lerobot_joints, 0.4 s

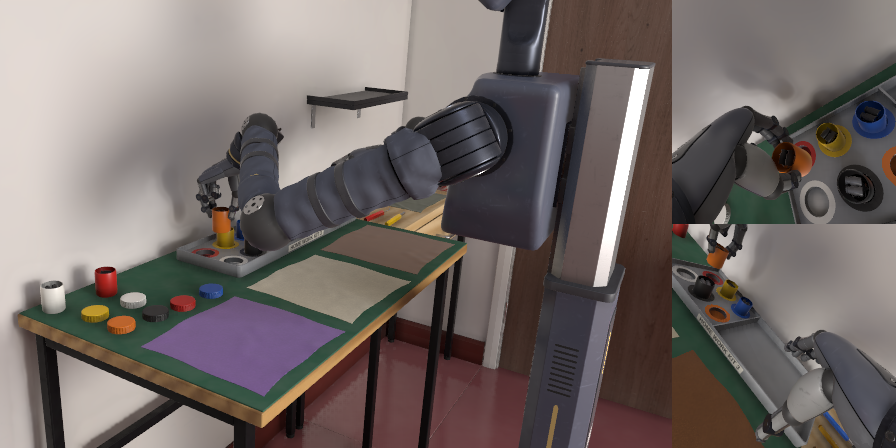R joints 70 84 -88 124 -133 28 -142, 496 -283 122, 27 12 -96, 87 41 29, 96, tips 15 -12 123, 21 106 124, 4 106 125, -13 107 122, -28 104 102. L joints 58 15 -54 86 24 -89 53, 642 58 115, 0 0 -100, -100 -8 0, 32, tips 16 -22 124, 24 -69 126, 6 -69 125, -11 -43 56, -22 -41 51. Torso joints 651. Base. Camera -226 1129 541, 45 -84 -31, -87 -49 5
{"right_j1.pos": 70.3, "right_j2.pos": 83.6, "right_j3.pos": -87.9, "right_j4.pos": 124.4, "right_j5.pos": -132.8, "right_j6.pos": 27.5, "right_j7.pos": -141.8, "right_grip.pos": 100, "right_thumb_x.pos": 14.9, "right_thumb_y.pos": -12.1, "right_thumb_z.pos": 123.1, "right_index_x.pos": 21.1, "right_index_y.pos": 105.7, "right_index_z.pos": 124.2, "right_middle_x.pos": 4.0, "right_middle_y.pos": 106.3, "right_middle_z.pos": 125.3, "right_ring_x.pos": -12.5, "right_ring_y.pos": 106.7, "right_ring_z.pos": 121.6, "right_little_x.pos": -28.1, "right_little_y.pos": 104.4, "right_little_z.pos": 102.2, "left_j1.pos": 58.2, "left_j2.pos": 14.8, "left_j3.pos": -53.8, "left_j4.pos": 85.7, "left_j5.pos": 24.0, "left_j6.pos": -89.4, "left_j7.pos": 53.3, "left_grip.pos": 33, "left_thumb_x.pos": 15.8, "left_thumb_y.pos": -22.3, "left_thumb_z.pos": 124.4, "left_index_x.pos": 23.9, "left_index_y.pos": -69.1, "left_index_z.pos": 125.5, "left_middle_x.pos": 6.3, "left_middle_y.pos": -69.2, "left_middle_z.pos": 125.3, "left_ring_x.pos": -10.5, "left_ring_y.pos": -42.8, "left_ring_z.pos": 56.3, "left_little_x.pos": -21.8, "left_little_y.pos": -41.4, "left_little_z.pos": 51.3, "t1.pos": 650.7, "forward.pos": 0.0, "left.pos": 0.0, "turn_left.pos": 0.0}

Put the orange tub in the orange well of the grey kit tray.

{"right_j1.pos": 70.3, "right_j2.pos": 83.6, "right_j3.pos": -87.9, "right_j4.pos": 124.4, "right_j5.pos": -132.7, "right_j6.pos": 27.5, "right_j7.pos": -141.9, "right_grip.pos": 100, "right_thumb_x.pos": 14.9, "right_thumb_y.pos": -12.0, "right_thumb_z.pos": 123.1, "right_index_x.pos": 21.1, "right_index_y.pos": 105.6, "right_index_z.pos": 124.3, "right_middle_x.pos": 3.9, "right_middle_y.pos": 106.3, "right_middle_z.pos": 125.3, "right_ring_x.pos": -12.6, "right_ring_y.pos": 106.7, "right_ring_z.pos": 121.6, "right_little_x.pos": -28.2, "right_little_y.pos": 104.3, "right_little_z.pos": 102.2, "left_j1.pos": 58.3, "left_j2.pos": 10.6, "left_j3.pos": -56.4, "left_j4.pos": 86.7, "left_j5.pos": 25.8, "left_j6.pos": -87.3, "left_j7.pos": 49.1, "left_grip.pos": 18, "left_thumb_x.pos": 18.0, "left_thumb_y.pos": -43.5, "left_thumb_z.pos": 119.3, "left_index_x.pos": 22.8, "left_index_y.pos": -58.9, "left_index_z.pos": 123.3, "left_middle_x.pos": 6.0, "left_middle_y.pos": -59.1, "left_middle_z.pos": 122.0, "left_ring_x.pos": -10.7, "left_ring_y.pos": -43.1, "left_ring_z.pos": 56.1, "left_little_x.pos": -21.1, "left_little_y.pos": -40.9, "left_little_z.pos": 51.7, "t1.pos": 650.3, "forward.pos": 0.0, "left.pos": 0.0, "turn_left.pos": 0.0}
